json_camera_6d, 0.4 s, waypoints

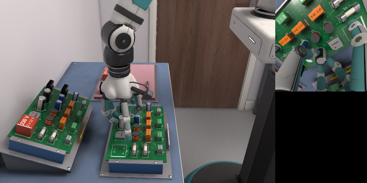R -49 78 758, 0 85 52, -100 -3 5, 23, tips 0 -20 146, 89 -29 145, 11 15 147, -12 16 147, -89 -29 145. Base. Camera 516, -1 -86 -51
{"arm": {"position": [-0.049, 0.078, 0.758], "rotation": [-0.057, 0.519, -0.853, -0.998, -0.027, 0.050], "gripper": 0.023, "thumb": [0.000, -0.020, 0.146], "index": [0.089, -0.029, 0.145], "middle": [0.011, 0.015, 0.147], "ring": [-0.012, 0.016, 0.147], "little": [-0.089, -0.029, 0.145]}, "base": [0.000, 0.000, 0.000]}

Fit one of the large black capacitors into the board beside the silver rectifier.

{"arm": {"position": [-0.049, 0.076, 0.758], "rotation": [-0.057, 0.519, -0.853, -0.998, -0.026, 0.050], "gripper": 0.031, "thumb": [0.000, -0.024, 0.146], "index": [0.094, -0.030, 0.143], "middle": [0.014, 0.019, 0.147], "ring": [-0.015, 0.019, 0.147], "little": [-0.094, -0.030, 0.143]}, "base": [0.000, 0.000, 0.000]}
